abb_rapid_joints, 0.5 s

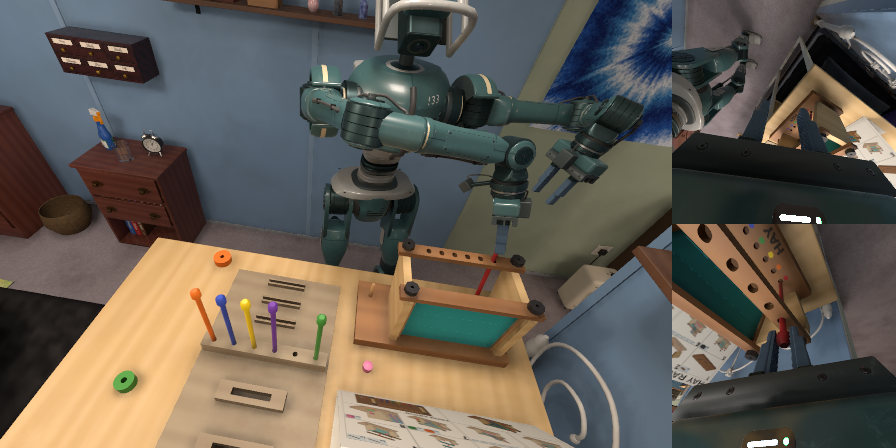R joints 107 -9 -98 80 -93 74 -145, 456 162 241, 36 14 -92, -79 58 -23, 17. L joints 101 83 -78 121 112 -100 -41, 334 324 294, 2 -20 -98, 99 11 -1, 39. Torso joints 507. Base. Camera 869 -304 719, -71 15 -69, 12 99 9
T_ROB_R: MoveAbsJ [106.6,-8.7,-98.4,79.9,-93.4,73.8,-145.2], vmax, fine, tool0;
T_ROB_R: g_MoveTo 16.6;
T_ROB_L: MoveAbsJ [100.8,83.4,-77.7,121.4,112.1,-100.4,-41.2], vmax, fine, tool0;
T_ROB_L: g_MoveTo 39.1;
Set_torso [506.9];
Set_base [0.0,0.0,0.0];

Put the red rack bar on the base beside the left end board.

T_ROB_R: MoveAbsJ [104.9,-8.6,-99.7,79.5,-94.3,72.4,-145.4], vmax, fine, tool0;
T_ROB_R: g_MoveTo 0.3;
